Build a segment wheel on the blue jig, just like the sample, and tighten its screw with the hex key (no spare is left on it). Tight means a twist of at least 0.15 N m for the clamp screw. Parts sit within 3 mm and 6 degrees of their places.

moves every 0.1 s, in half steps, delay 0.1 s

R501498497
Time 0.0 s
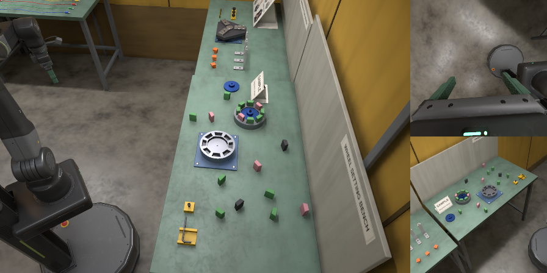C550 R326704511500600500553500415110e333617423

B503501497
B510504488
R504500500 B520508477
B530511466
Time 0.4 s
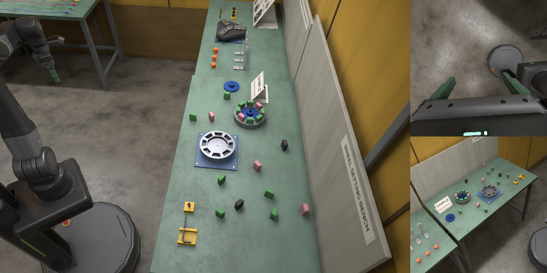C550 R330703513500600500551500414110e334617425

B538514456
B546517446
B553519438
B558520433
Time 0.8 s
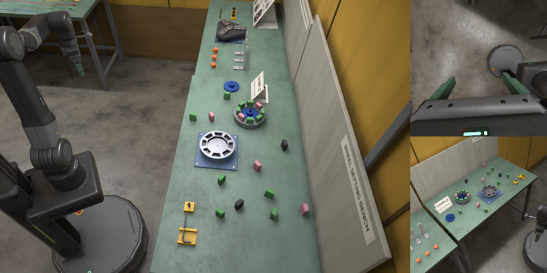C550 R360704526500600500538500407110e349617437

B561521429
B563521427
B564521426
B563521428
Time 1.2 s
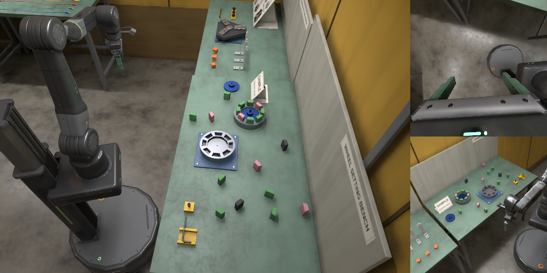C550 R407704537500600500517500401110e376617451

B559520432
B554518438
B547517445
B540515453
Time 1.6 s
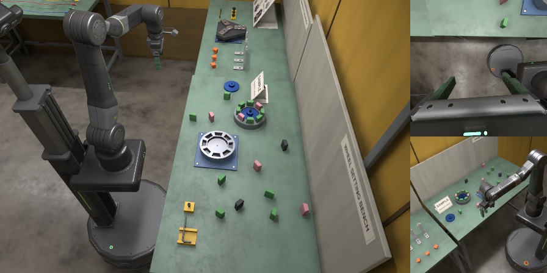C550 R452704537500600500497500400110e406617460

B531512463
B522508474
B512504485
hold
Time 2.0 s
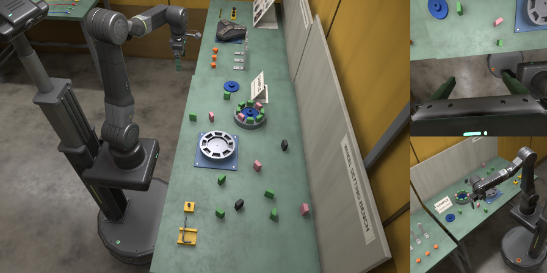C550 R474704534500600500487500401110e423617462

hold
hold
hold
hold
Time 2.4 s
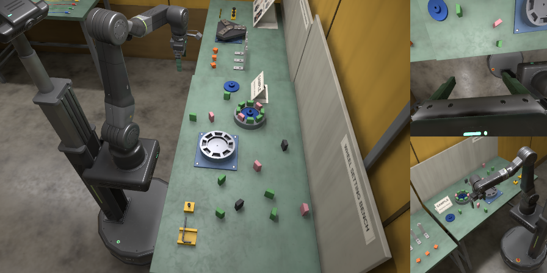C550 R474704534500600500487500401110e424617462

hold
hold
R511510499500500500460
R528522502500502500460
R550542507500504500460
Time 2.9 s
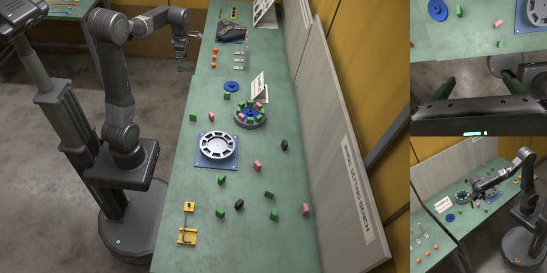C550 R476705534500600500486500401110e424617463

R567558510500504500500
R579566511500504500500
R580568510502504499460
R580568510502506499470
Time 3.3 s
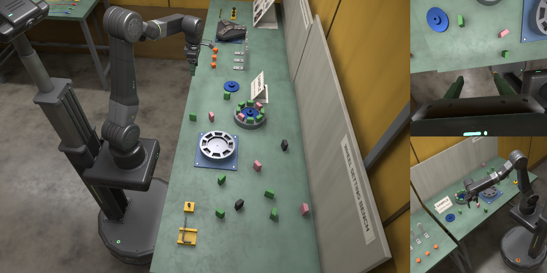C550 R491718537499600499483499401060e433621473

R579568511501506497500
R579568513501504497500
R581568512502504499500
R580568510500506500500
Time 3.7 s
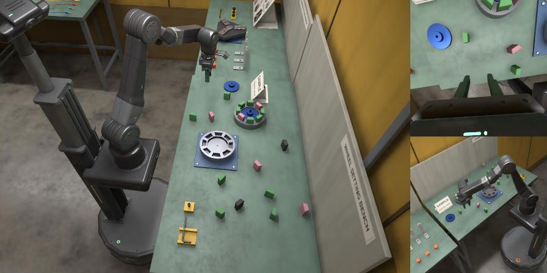C550 R509733540500600500480500402040e446629484

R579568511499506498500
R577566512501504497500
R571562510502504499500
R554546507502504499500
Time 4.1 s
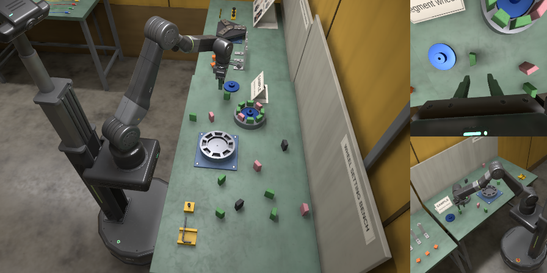C550 R526748542500600500476500403040e461641494

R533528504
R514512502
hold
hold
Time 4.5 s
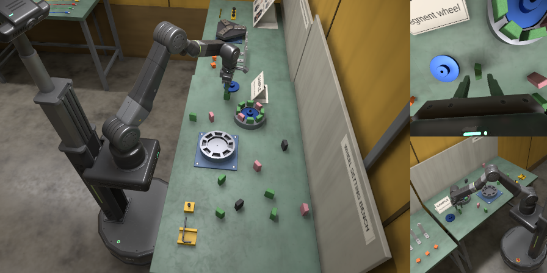C550 R533754543500600500475500403040e468648497

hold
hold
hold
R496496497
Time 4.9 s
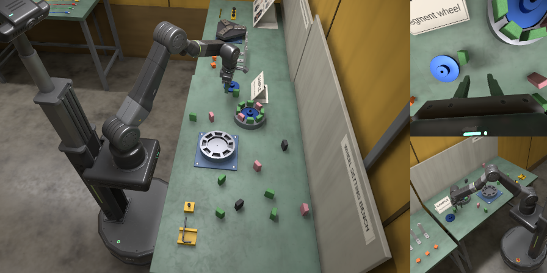C550 R533754543500600500475500403040e468648497

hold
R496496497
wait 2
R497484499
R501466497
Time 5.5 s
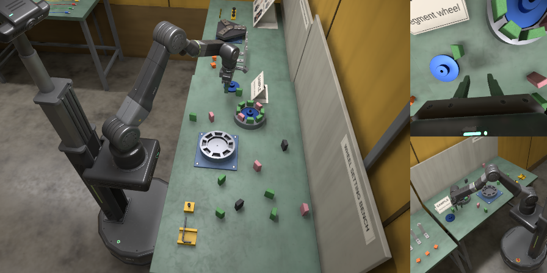C550 R532754543500600500475500403040e467647497

R514442493
R532428489
R557436484
R571458481
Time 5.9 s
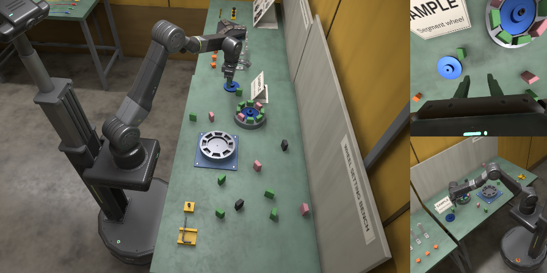C550 R536743542500600501475501403040e467645494

R560476482
R539486488
R515492495
R503496496
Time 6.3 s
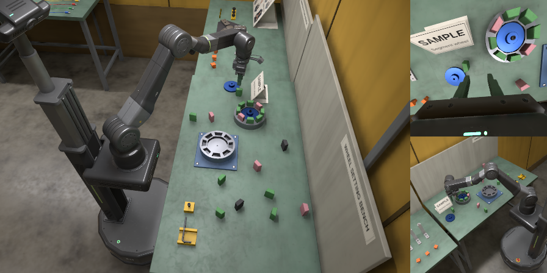C550 R549737539500600500475500403040e473649493

hold
hold
R500512509
R500532522500496500500
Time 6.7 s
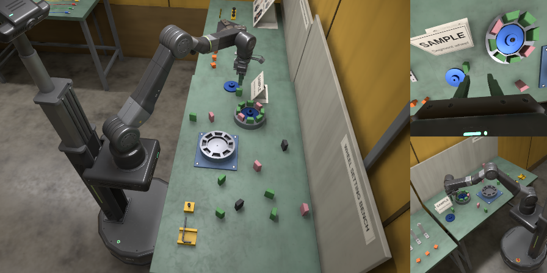C550 R549737539500600500475500403040e474649493

R502558541500492500500
R503574552499490498500
R501564544499492498500
R501542529500494500500
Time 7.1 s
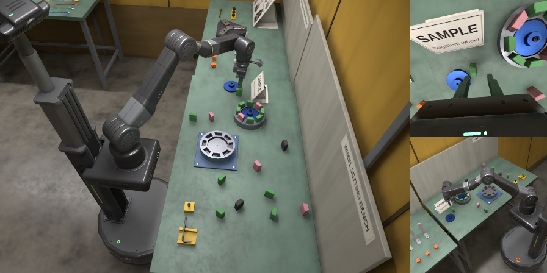C550 R550750548500600499480499402040e477658500

R499518512
hold
hold
hold
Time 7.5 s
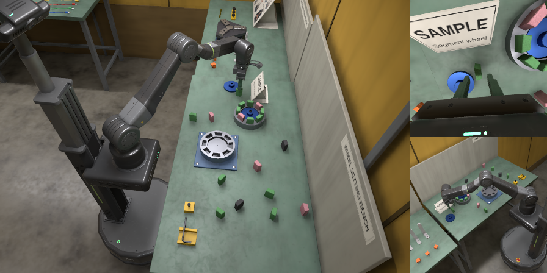C550 R551754551500600500482500402040e478662503

R497498499
R497504499
R497514499502498499500
R497526499
R497536499
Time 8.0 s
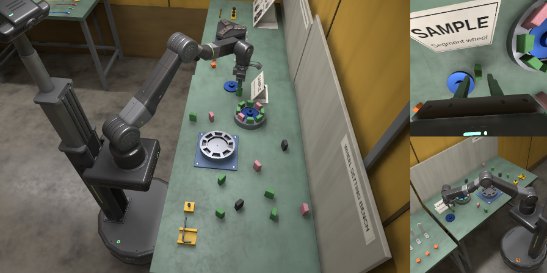C550 R551756551500600500483500402040e478663503

R497538499
R497532499
R497518499
R497506499
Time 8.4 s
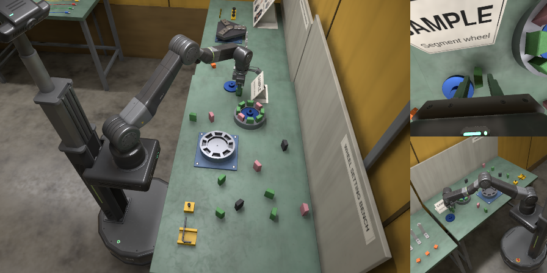C550 R550764551500600500483500401040e480666505

R497500499
R496498497500500500460
hold
R499498498
hold
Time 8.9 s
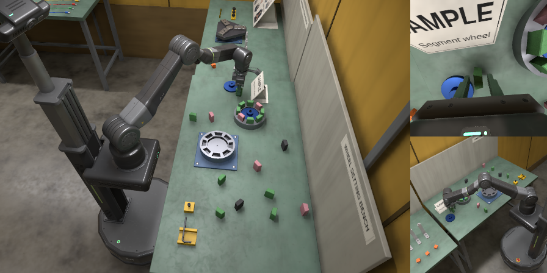C550 R550765551500600500483500401039e480666505

hold
hold
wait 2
R496482497
R497462493
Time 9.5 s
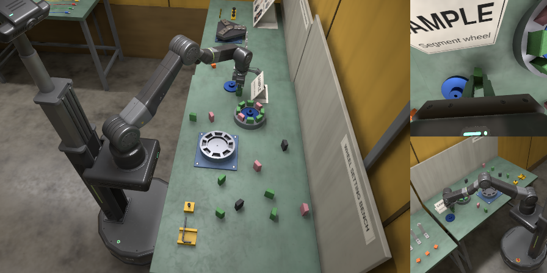C550 R550765551500600500483500401017e480666505

R489436472
R479420448500498500500
R467426418
R459446398500498500500
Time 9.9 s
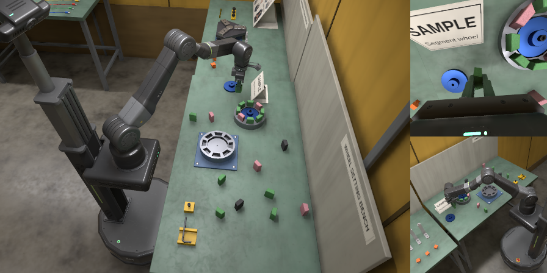C550 R547751543500600501484501401017e476657499

R456464386
R453474380500498500500
R453478380498496501500
R453478380
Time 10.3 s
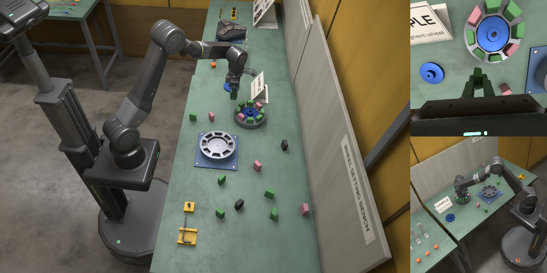C550 R538744519501600501485501401017e468639484

R453480380
R453480380500498500500
R453480380
R453482380498498501500
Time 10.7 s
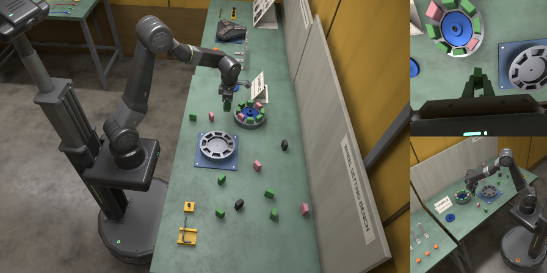C550 R528740493501600501487501401017e458628469

R456490386
R462498398497498499500
R472508429
R485514460500498500500
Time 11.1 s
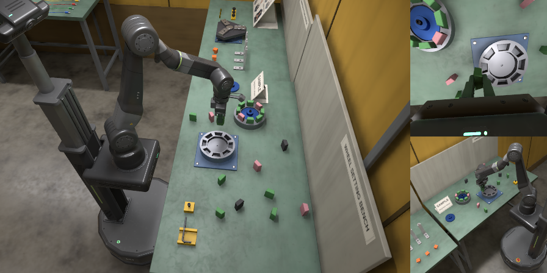C550 R519739470501600500488501401017e449621457

R495512485
hold
hold
hold
hold
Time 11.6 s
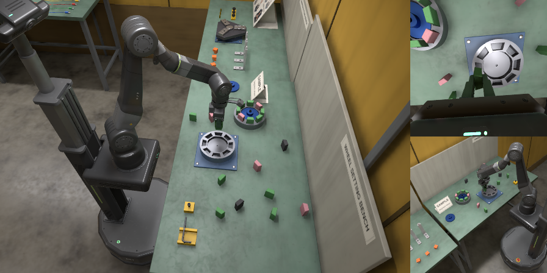C550 R518741467500600501489501401017e449621455

hold
R499500498
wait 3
R500518500
R500536500498502501500
R500544500
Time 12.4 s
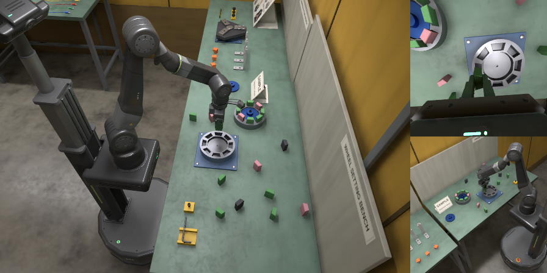C550 R518744467500600500489500401017e450621455

R497540499
R497534499
R497526499
R497522499
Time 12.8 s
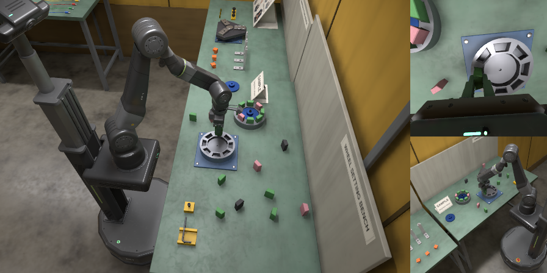C550 R518752467500600500488500401017e456624458

R499520498
R499512498
hold
R497500499
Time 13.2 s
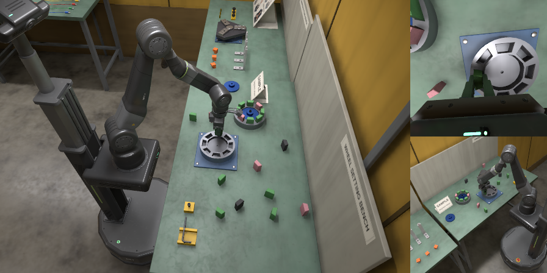C550 R518756467500600500488500401017e459626460

hold
R497500499500500500523
hold
hold
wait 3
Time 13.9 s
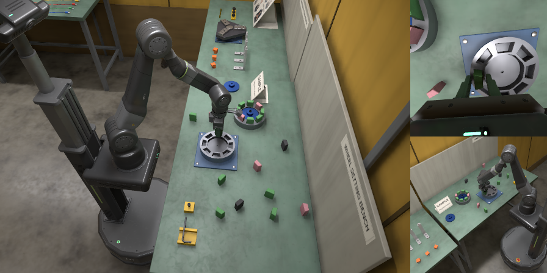C550 R518756467500600500488500401040e459626460

R499496498
R499484498
R496468502
R482450518500502500500
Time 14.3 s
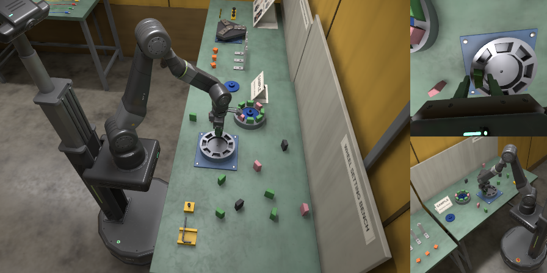C550 R518755467500600500488500401040e458625459

R463444538500506500500
R440466565500508500500
R425496583500510500500
R419516590500512500500
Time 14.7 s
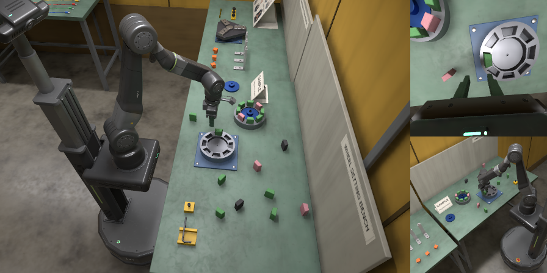C550 R509745478500600499484500401040e448621459

R419522590500512500500
R421526585503510501500
R429528574503510501500
R452524552
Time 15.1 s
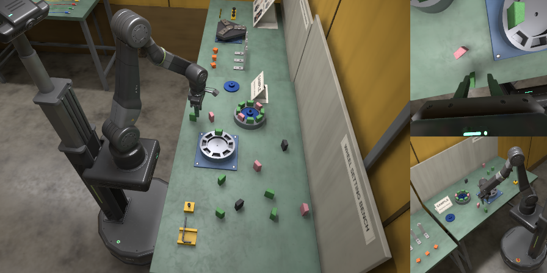C550 R492750497500600499475499403040e441621466

R472520529501504502500
R488512512
hold
R499500498
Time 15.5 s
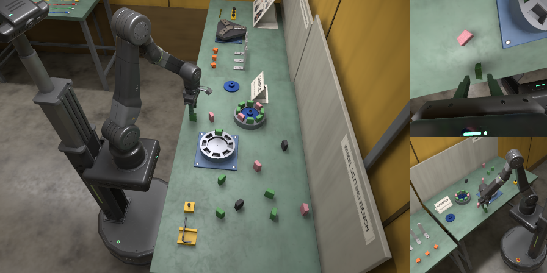C550 R487754503500600499473499404040e440622472

hold
hold
hold
R499510498
R499522498502500499500
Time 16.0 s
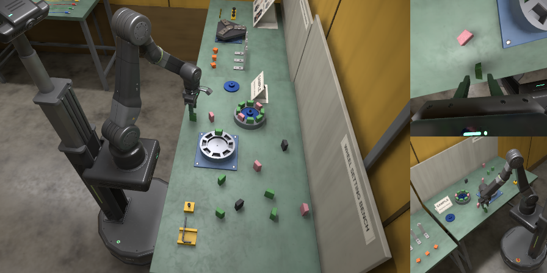C550 R487754503500600500473500404040e440622472

R501534497
R501540497
R499536498
R499528498
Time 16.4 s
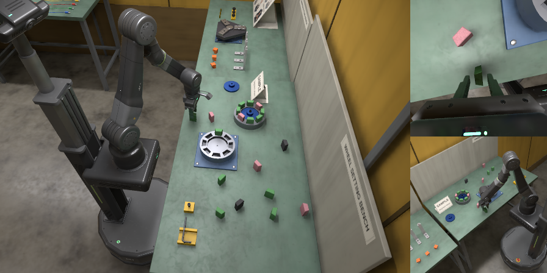C550 R487762503500600500473500404040e444625476

hold
hold
hold
R499500498500498500460
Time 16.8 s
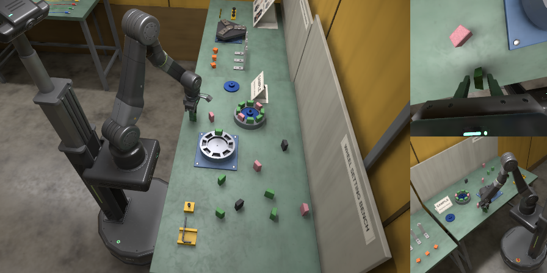C550 R487765503500600500473500404040e446626479

hold
hold
hold
hold
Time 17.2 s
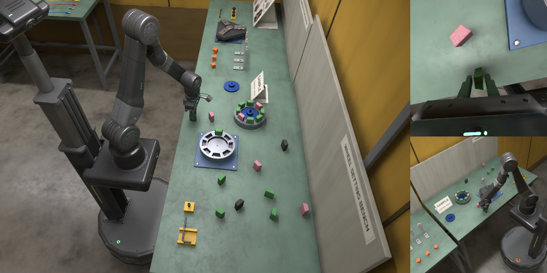C550 R487765503500600500474500404020e446626479

hold
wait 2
R501484493500508500500
R502468486500518500500
R507458468502528499500
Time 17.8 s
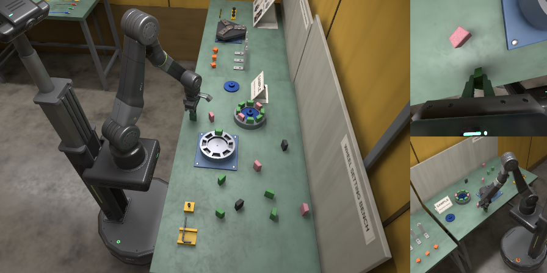C550 R487763502500600500469500405017e445626478

R512458452500538500500
R516460441500550500500
R519464438499558498500
R521466430499562498500
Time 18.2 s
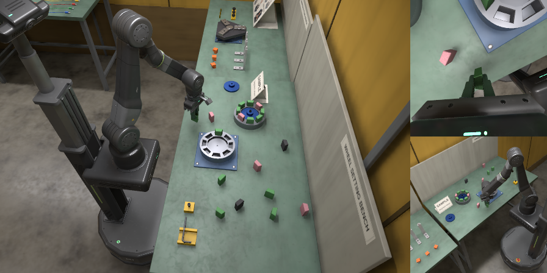C550 R490754492500600501441501419017e441621468

R522466421498562501500
R523466415498562501500
R523466414499562498500
R522470418499562498500
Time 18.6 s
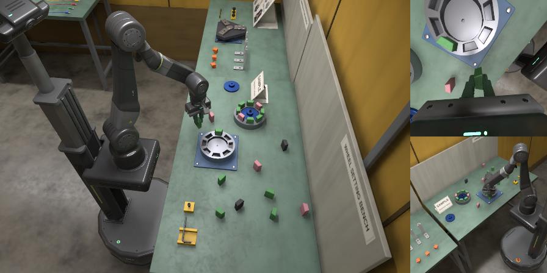C550 R495747475500600500411500455017e438618457

R520474426498562501500
R520478435498558501500
R517482443499550498500
R513490454499534498500
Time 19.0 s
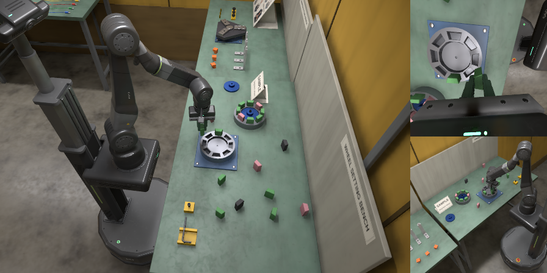C550 R499742461500600500400500494017e435616450

R509498464498520501500
R506502479
R502500495500502500500
R500498500
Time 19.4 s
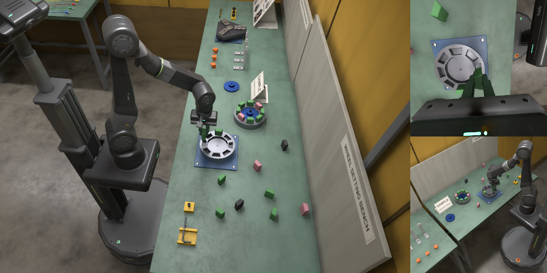C550 R501741453500600499401500512017e436616448

hold
R500502500
R498518501
R499534503
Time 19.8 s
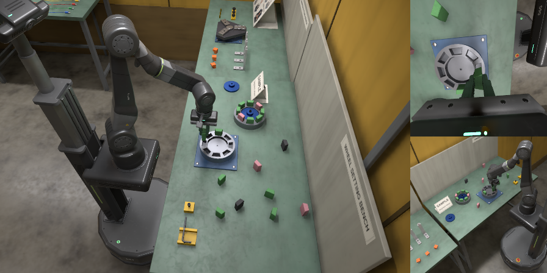C550 R501742453500600500401500512017e436617448

R501542502
R500540500
R497534499
R498526501
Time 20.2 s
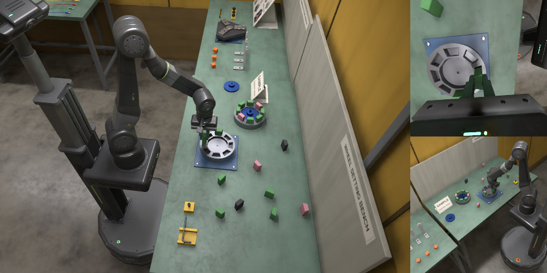C550 R501751454500600500401500512017e444619450

R498524501
R500520500
R500512500
hold
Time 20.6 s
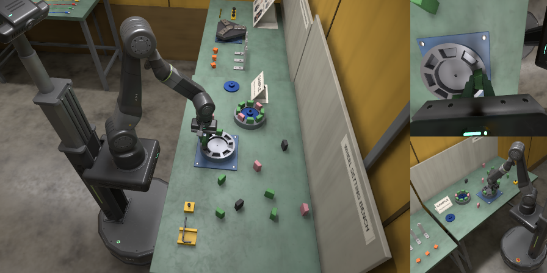C550 R501756454500600499401500512017e449620452

hold
R498500501502500499523
hold
hold
R500500500500500500500
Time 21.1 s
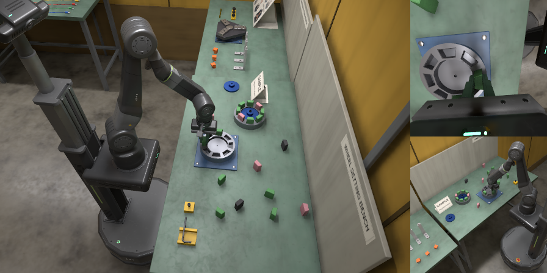C550 R501756454500600500401500512017e449620452

hold
R497498499
R497496499
R499482498
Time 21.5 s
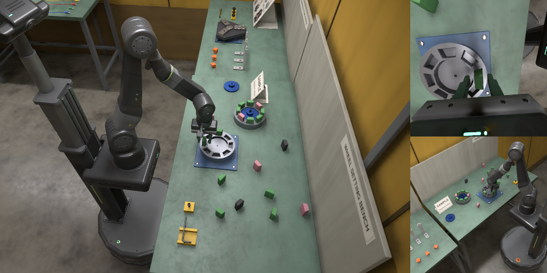C550 R501756454500600500401500512040e449621452

R502466495500502500500
R507450477500510500500
R517446452500520500500
R530468421500534500500
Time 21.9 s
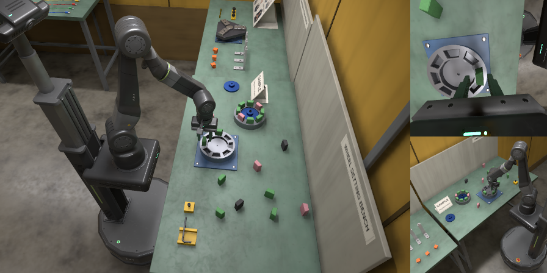C550 R502749452500600500401500515040e444618450

R541498396500546500500
R548518383498550501500
R548524383498546501500
R544528390499544498500
